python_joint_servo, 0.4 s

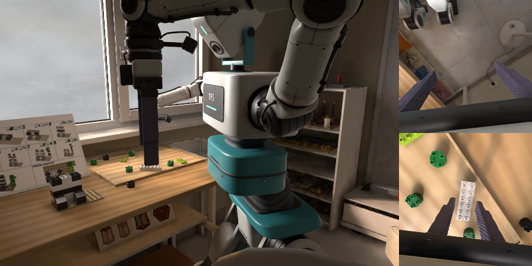R joints 75 101 -89 120 85 -76 37, 296 -468 53, 0 0 -100, 29 96 0, 45. L joints -18 132 42 114 -47 88 -135, 355 260 316, 0 0 -100, 0 100 0, 128. Torso joints 308. Base. Camera 393 811 467, -24 -95 -22, -97 25 0
right.servo_j([1.303, 1.755, -1.549, 2.096, 1.489, -1.333, 0.642])
right.gripper.move(0.045)
left.servo_j([-0.320, 2.305, 0.728, 1.985, -0.826, 1.529, -2.355])
left.gripper.move(0.128)
torso.move(0.308)
base.move(0.000, 0.000, 0.000)

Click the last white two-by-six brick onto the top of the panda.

right.servo_j([1.284, 1.745, -1.568, 2.087, 1.471, -1.300, 0.647])
